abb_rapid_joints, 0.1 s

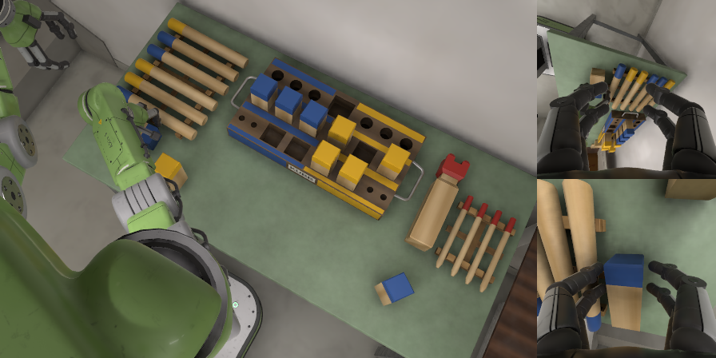R joints -60 27 10 38 147 83 35, 379 233 34, 19 1 -98, -98 -7 -19, 61, tips 18 -38 147, 18 39 146, -18 38 147, -18 -39 147. L joints 47 -13 56 68 146 145 -78, 414 425 228, 24 -28 -93, 93 33 14, 52, tips 19 34 146, 18 -34 146, -18 -34 146, -18 34 146. Torso joints 848. Base. Camera 110 -306 1199, 26 17 -95, 50 -87 -2
T_ROB_R: MoveAbsJ [-59.5,27.5,9.9,38.2,146.7,82.5,34.8], vmax, fine, tool0;
T_ROB_R: g_MoveTo 61.2;
T_ROB_R: Set_thumb [18.3,-38.5,146.5];
T_ROB_R: Set_index [18.4,38.7,146.5];
T_ROB_R: Set_middle [-18.4,38.3,146.9];
T_ROB_R: Set_ring [-18.4,-38.7,146.5];
T_ROB_L: MoveAbsJ [47.5,-13.1,55.6,68.0,145.8,144.7,-78.4], vmax, fine, tool0;
T_ROB_L: g_MoveTo 52.1;
T_ROB_L: Set_thumb [18.7,34.0,146.3];
T_ROB_L: Set_index [18.4,-34.1,146.5];
T_ROB_L: Set_middle [-18.4,-33.9,146.5];
T_ROB_L: Set_ring [-18.4,34.0,146.3];
Set_torso [847.5];
Set_base [0.0,0.0,0.0];

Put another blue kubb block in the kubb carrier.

T_ROB_R: MoveAbsJ [-59.5,28.5,8.6,37.1,147.3,80.7,35.6], vmax, fine, tool0;
T_ROB_R: g_MoveTo 61.3;
T_ROB_R: Set_thumb [18.3,-38.6,147.2];
T_ROB_R: Set_index [18.4,38.8,147.1];
T_ROB_R: Set_middle [-18.4,38.6,146.9];
T_ROB_R: Set_ring [-18.4,-38.7,147.1];
T_ROB_L: g_MoveTo 51.9;
T_ROB_L: Set_thumb [18.7,33.8,146.3];
T_ROB_L: Set_index [18.4,-34.9,146.5];
T_ROB_L: Set_middle [-18.4,-34.8,146.5];
Set_base [0.0,0.1,0.0];
